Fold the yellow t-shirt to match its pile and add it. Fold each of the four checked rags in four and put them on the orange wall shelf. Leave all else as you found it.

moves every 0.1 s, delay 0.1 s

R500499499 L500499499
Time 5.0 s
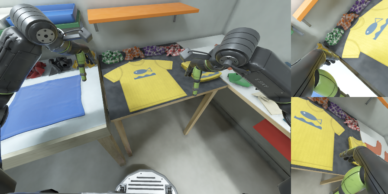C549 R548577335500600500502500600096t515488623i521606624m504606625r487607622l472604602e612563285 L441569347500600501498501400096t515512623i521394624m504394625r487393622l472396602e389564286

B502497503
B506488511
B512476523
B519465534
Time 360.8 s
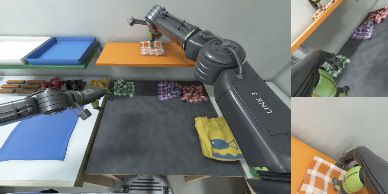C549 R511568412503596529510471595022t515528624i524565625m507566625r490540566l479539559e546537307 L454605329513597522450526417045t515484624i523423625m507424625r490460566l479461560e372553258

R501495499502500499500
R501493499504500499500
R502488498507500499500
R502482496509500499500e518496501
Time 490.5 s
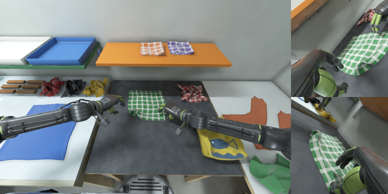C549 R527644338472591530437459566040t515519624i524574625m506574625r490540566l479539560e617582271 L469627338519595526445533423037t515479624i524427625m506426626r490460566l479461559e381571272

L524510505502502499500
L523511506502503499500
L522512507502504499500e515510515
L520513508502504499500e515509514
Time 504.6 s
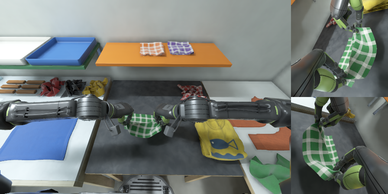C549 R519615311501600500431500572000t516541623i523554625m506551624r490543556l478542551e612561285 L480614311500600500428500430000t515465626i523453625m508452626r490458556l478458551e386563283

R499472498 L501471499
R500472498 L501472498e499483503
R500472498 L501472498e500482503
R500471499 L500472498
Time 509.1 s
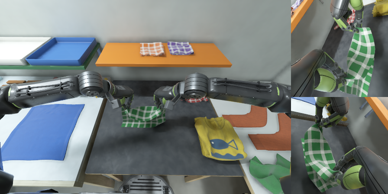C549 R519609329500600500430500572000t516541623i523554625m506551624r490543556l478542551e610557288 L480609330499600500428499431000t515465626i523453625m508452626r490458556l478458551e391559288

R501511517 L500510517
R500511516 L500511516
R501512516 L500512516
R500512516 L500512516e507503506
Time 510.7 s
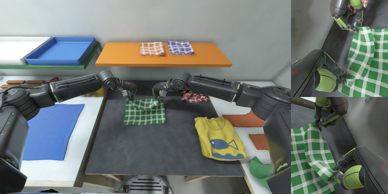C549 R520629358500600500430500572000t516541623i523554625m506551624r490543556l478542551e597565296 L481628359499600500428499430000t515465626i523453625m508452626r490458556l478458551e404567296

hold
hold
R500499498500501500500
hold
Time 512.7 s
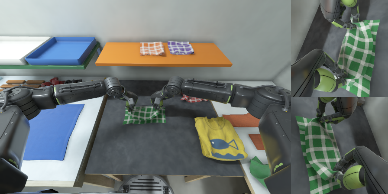C549 R519636342517597484430523568000t516541623i523554625m506551624r490543556l478542551e594565298 L480635340484597483432477430000t515465626i523453624m508452626r490458556l478458551e405567298

R499511491496500496500 L500512491495500505500
R499511493496500497500 L501510493496500504500
R500508495497500497500 L501506495498500503500
L500503496499500501500
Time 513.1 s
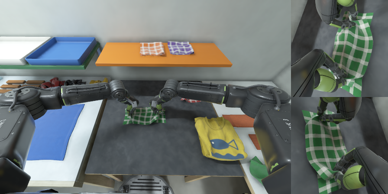C549 R519641338523595477432532566000t516541623i523554625m506551624r490543556l478542551e590566299 L480640337477595477434468432000t515465626i523453624m508452626r490458556l478458551e408569299

R500500498
hold
hold
hold
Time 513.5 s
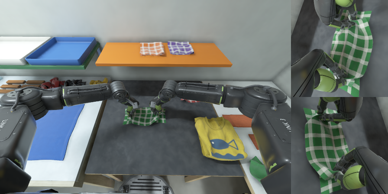C549 R519642338524594477432533566000t516541623i523554625m506551624r490543556l478542551e590567300 L480640336477595477434467432000t515465626i523453624m508452626r490458556l478458551e408569299

R501499501500500499500 L500499502499500501500
R501499503499500499500 L500499504
R501499504498500499500 L500499505499500502500
R500499503498500498500 L499499504498500502500
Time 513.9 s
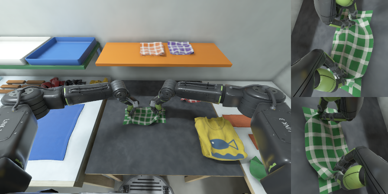C549 R519642340525594475433535565000t516541623i523554625m506551624r490543556l478542551e589567300 L480641338475594475435465433000t515465626i523453624m508452626r490458556l478458551e409569300

R500499501 L500499502
R500499500 L500499500
hold
hold
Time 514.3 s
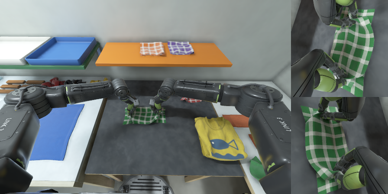C549 R519642340526593475433536565000t516541623i523554625m506551624r490543556l478542551e588566301 L480641339475593474435464433000t515465626i523453624m508452626r490458556l478458551e410568300

R501499498t501514495i499491497 L499499498t502475491i498508496m497510494
R502499497t500506498i500498499m500501499r500499502l501499501 L498499497t502485494i500500499m498501497r500500502l500501501
R503498496501500501500t499490501i500511501m501514501r500497504l500499503 L497499496501500499500t501502498i502486502m499485500r500502506l500501503
R503498496502500502500t499479501i500515500m501522501r500498508l501497506 L497498496502500499500t500514499i501476502m500477500l501503506
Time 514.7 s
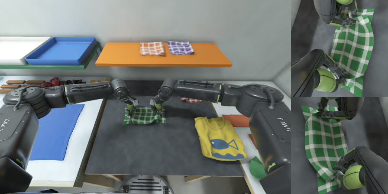C549 R520641339526593476433536565000t516541623i524556625m506555624r490541558l478541553e589566300 L479641338476594474435465433000t515463624i524450626m507448625r490458558l478459552e409569299

R503497496502500502500t499477501i499517500m500520501r500499507l501498506 L497496496503500498500t500519500i501475500m499480500r500501507l501502507
R504495496503500503500t500485501i500512500 L497495496503500497500t500515500i499484499m499486499
R504494496504500504500t500495500m500503500r500500502l500500502 L497495496504500496500t500506500i499493499r500501503
R503495496505500505500t500499500r500500501l500500501 L497495496505500495500m500497500r500500502
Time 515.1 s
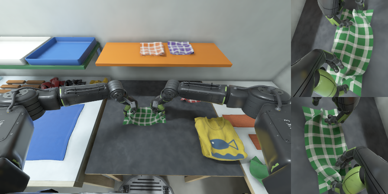C549 R521640338521596480432529567040t515519624i524574626m506575625r490540565l479539559e594566298 L478639337480596479434471431039t515481624i524427625m506426625r490460565l479461559e405568297

R503495496506500505500l500500501 L497495496506500495500
R504494496506500506500 L497495496506500494500
R504494496506500507500 L497495495506500493500
R504495496507500507500 L497495495507500493500
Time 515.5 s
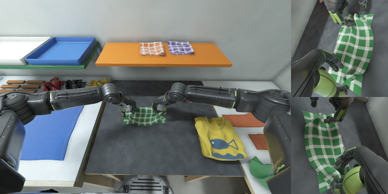C549 R522638337511599489429515569040t515519624i524574626m506574625r490540566l479539559e601567293 L476637336490599489431485429040t515481625i524426625m506425625r490460566l479461559e398569292

R504496496507500506500 L497496496507500494500e487500489
R503497496506500506500 L497497496506500494500
hold
R501499498 L500498498501500499500
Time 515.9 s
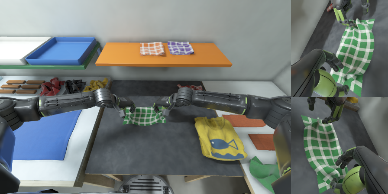C549 R523637337505600496428506569040t515519624i524574626m506574625r490540566l479539559e606568289 L476636335496600496431494428040t515481625i524426625m506425625r490460566l479461559e393569288

L500499500
hold
Rt500495500i500505500m500505500 Lt500505500i500495500m500495500
R500499500501502501500 L501499500501498500500
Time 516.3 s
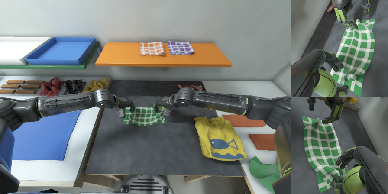C549 R523637337504600496428506569042t515518624i524575626m506575625r490540566l479539559e606568289 L476636335496600496431494428042t515482625i524425625m506424625r490460566l479461559e393569288

R499499500501504501500 L502500501501496499500t500504500
R499501501501506501500 L503501503501494499500
R499502502502508501500 L503503505502493499500
R500504502502509501500e498505500 L503504505502492499500
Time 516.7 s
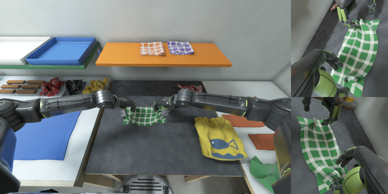C549 R523638338502600498436503577050t515514624i524579626m506579625r490540566l479539559e606571288 L477638338498600498438497422050t515486625i524421625m506420625r490460566l479461559e395572288

R499504502502509501500 L503505504502492498500
R499504503502509501500 L502505504502492499500
R499506503502508501500 L502506504502492499500
R500508503502507501500 L502507504501493499500
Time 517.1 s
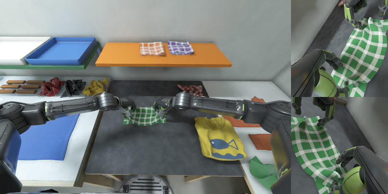C549 R522641340500600500446500584050t515514624i524579626m506579625r490540566l479539559e605574288 L478641340500600500448500415050t515486625i524421625m506420625r490460566l479461559e396575288

R500509503501505501500 L501509503501495500500
R499509503501504500500 L501510503501497500500
R499509503 L501509502501498500500
R499508501 L501507501
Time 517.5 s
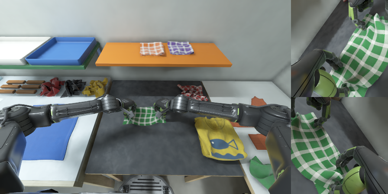C549 R522645341500600501450499587050t515514624i524579626m506579625r490540566l479539559e603577288 L478644341500600501451501413050t515486625i524421625m506420625r490460566l479461559e398579288

R500506500 L501505500
hold
hold
L500499499
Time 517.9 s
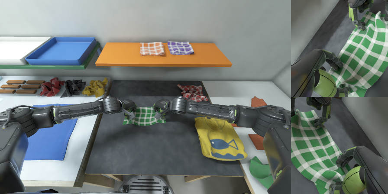C549 R522646341500600501450499587050t515515624i524579626m506579625r490540566l479539559e602578288 L479646342500600501451501413050t515486625i524421625m506420625r490460566l479461559e399580288

hold
Rt500494500i500505500m500506500 Lt500505500i500494500m500495500
R501500498t500481500i500516500m500516500 L499499498t500517500i500482500m500483500
R502500497t500479499 L499500496t500518500m500482500
R502499496t500481498 L499500496i500488500
R502499496t500489498 L498499496t500506499
